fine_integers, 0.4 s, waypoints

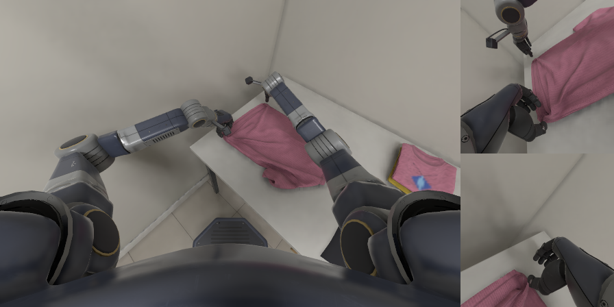R 756 -201 862, 19 -7 -98, 91 -35 21, 31, tips 15 24 124, 21 70 125, 4 70 126, -12 70 122, -28 72 109. L 527 23 863, 4 -3 -100, -81 59 -5, 32, tips 15 -23 124, 21 -70 125, 4 -70 125, -12 -71 122, -28 -72 109. Base. Head 0 60. Camera 101 0 1410, 50 0 -87, 0 -100 0
75611,-20052,86246,24400,16838,1743,3131,1505,2375,12402,2076,6998,12518,407,7013,12557,-1247,6994,12194,-2751,7224,10931,52725,2299,86261,-14124,27818,-731,3204,1543,-2333,12417,2081,-7028,12490,446,-7048,12490,-1233,-7050,12171,-2755,-7225,10935,0,0,0,-15,10483

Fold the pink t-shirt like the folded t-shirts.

71574,-22917,93287,22727,19212,1961,3113,1523,2305,12405,2110,7043,12527,410,7009,12560,-1246,6990,12165,-2783,7216,10976,50856,296,93300,-12033,28621,-1177,3193,1540,-2345,12418,2098,-7086,12503,449,-7041,12493,-1230,-7069,12176,-2748,-7233,10933,10,18,4,-3,10463
